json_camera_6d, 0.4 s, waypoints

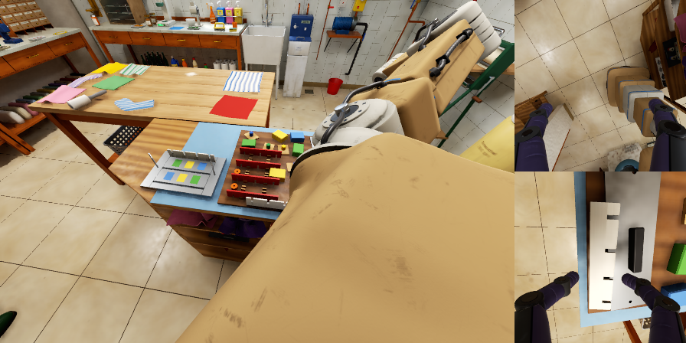R 379 -116 731, -17 62 76, -97 -23 -3, 57, tips 0 -37 146, 0 37 146. L -443 306 38, 0 64 77, 50 -67 55, 126, tips 0 75 146, 0 -74 147. Base. Head -60 50. Camera 565, 0 -64 -77
{"right": {"position": [0.379, -0.116, 0.731], "rotation": [-0.157, 0.747, -0.646, -0.972, -0.233, -0.033], "gripper": 0.057, "thumb": [0.000, -0.037, 0.146], "index": [0.000, 0.037, 0.146]}, "left": {"position": [-0.443, 0.306, 0.038], "rotation": [-0.865, -0.384, 0.322, 0.501, -0.665, 0.554], "gripper": 0.126, "thumb": [0.000, 0.075, 0.146], "index": [0.000, -0.074, 0.147]}, "base": [0.000, 0.000, 0.000], "head": [-1.045, 0.874]}

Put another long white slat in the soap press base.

{"right": {"position": [0.380, -0.114, 0.732], "rotation": [-0.146, 0.750, -0.645, -0.974, -0.222, -0.038], "gripper": 0.057, "thumb": [0.000, -0.037, 0.145], "index": [0.000, 0.037, 0.146]}, "left": {"position": [-0.443, 0.306, 0.038], "rotation": [-0.866, -0.384, 0.321, 0.501, -0.666, 0.553], "gripper": 0.126, "thumb": [0.000, 0.075, 0.146], "index": [0.000, -0.074, 0.147]}, "base": [-0.001, 0.000, 0.000], "head": [-1.044, 0.874]}
